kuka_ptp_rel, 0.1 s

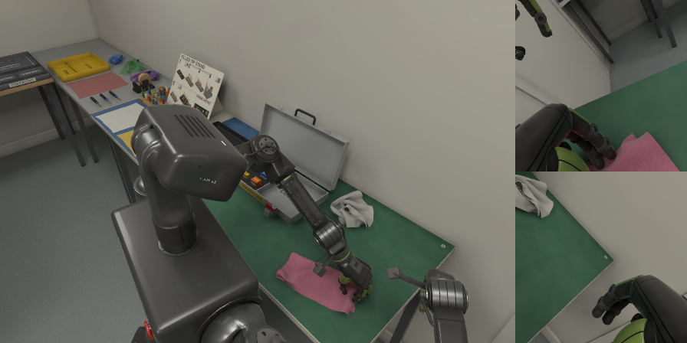R joints 53 51 -57 102 -126 57 -159, 549 -205 134, 8 3 -100, 90 43 8, 41, tips 15 19 124, 24 74 125, 6 75 125, -10 40 66, -21 39 59. L joints 86 14 -123 88 57 -21 40, 466 -54 16, 1 -1 -100, -49 87 -1, 17, tips 15 -22 124, 24 -56 126, 6 -53 126, -10 -40 66, -21 -39 60. Torso joints 454. Base. Camera -51 -407 937, 39 68 -62, 86 -52 -2

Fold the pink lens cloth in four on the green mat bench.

R: GRIP(40.5)
L: GRIP(13.5)
L: SET_middle({middle_x 0.0, middle_y 2.4, middle_z -0.9})
